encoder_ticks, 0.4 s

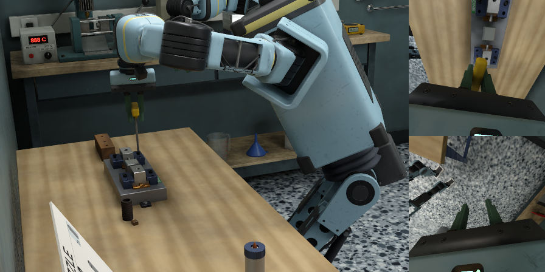R joints 136 55 -101 117 -77 90 -5, 441 -257 165, 0 -1 -100, 91 -42 0, 39. L joints 147 61 -115 120 -76 85 166, 427 297 156, 0 0 -100, 93 36 0, 18. Torso joints 415. Base. Camera -73 1671 587, 21 -92 -32, -98 -21 -4
3599,2675,895,3376,1169,3073,1995,39,3723,2744,736,3411,1183,3016,3934,18,415,0,0,2048

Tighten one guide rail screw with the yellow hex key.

3599,2675,895,3375,1169,3073,1995,39,3718,2743,735,3411,1179,3011,3937,12,415,0,0,2048
